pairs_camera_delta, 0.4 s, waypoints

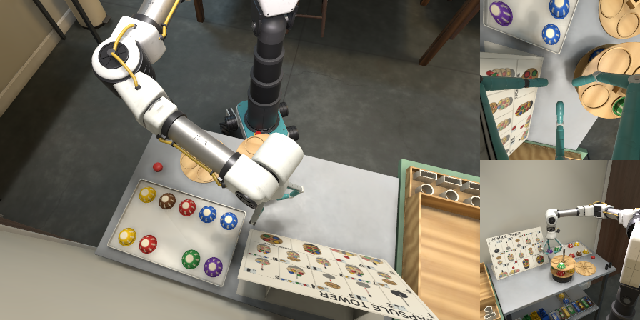R 73 117 769, 1 41 91, 46 -81 36, 50, tips 0 -31 170, 27 16 170, -27 16 170. Base. Camera 879, -1 -41 -91

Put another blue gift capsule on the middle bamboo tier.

position x=-159 y=+42 z=+67 rotation rx=-0.4 ry=-3.8 rz=-8.3 grip=+1 thumb thumb_x=+0 thumb_y=+0 thumb_z=+0 index index_x=+0 index_y=+0 index_z=+0 middle middle_x=+0 middle_y=+0 middle_z=+0 | base forward=+0 left=+0 turn_left=+0.0
